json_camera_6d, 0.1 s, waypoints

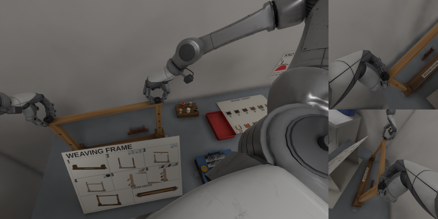R -29 -41 603, -1 66 76, -100 -3 2, 22, tips 15 31 133, 26 68 135, 7 70 135, -11 46 60. L -434 34 537, 0 67 74, 3 74 -67, 26, tips 15 -30 134, 26 -72 135, 6 -72 135, -11 -46 60. Base. Head -34 49. Camera 735, 0 -66 -75
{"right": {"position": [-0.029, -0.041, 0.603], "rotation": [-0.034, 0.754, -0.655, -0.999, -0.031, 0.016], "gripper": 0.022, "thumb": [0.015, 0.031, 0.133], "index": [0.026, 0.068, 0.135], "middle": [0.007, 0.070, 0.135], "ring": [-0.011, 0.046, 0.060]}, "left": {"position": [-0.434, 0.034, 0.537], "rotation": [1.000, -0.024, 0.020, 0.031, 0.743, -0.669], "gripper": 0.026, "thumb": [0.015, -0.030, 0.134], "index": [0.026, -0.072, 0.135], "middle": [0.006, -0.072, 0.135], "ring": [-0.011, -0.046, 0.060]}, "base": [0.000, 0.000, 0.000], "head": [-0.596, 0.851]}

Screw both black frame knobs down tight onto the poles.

{"right": {"position": [-0.029, -0.042, 0.603], "rotation": [-0.026, 0.757, -0.653, -1.000, -0.026, 0.009], "gripper": 0.007, "thumb": [0.008, 0.053, 0.127], "index": [0.026, 0.065, 0.134], "middle": [0.006, 0.058, 0.129], "ring": [-0.011, 0.045, 0.061]}, "left": {"position": [-0.434, 0.033, 0.538], "rotation": [0.966, -0.191, 0.177, 0.260, 0.724, -0.639], "gripper": 0.029, "thumb": [0.015, -0.028, 0.134], "index": [0.026, -0.074, 0.135], "middle": [0.006, -0.074, 0.135], "ring": [-0.011, -0.045, 0.061]}, "base": [0.000, 0.000, 0.001], "head": [-0.591, 0.850]}
